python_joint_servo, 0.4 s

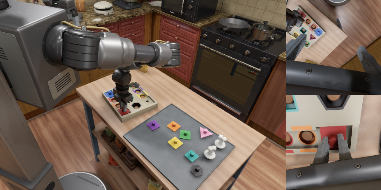R joints 69 32 -111 112 -66 -28 12, 374 -215 53, 0 0 -100, -42 -91 0, 19. L joints 136 5 -92 125 -61 37 -141, 315 15 490, 0 0 -100, 0 100 0, 110. Torso joints 914. Base. Camera -353 -615 832, 72 28 -64, 38 -92 2
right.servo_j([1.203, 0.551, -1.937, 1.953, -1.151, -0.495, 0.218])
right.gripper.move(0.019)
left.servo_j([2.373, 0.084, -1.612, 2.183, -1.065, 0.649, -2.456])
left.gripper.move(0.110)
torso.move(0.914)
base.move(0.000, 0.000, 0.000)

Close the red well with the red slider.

right.servo_j([1.212, 0.460, -1.912, 1.861, -1.173, -0.448, 0.231])
right.gripper.move(0.000)
left.servo_j([2.372, 0.086, -1.613, 2.184, -1.065, 0.648, -2.458])
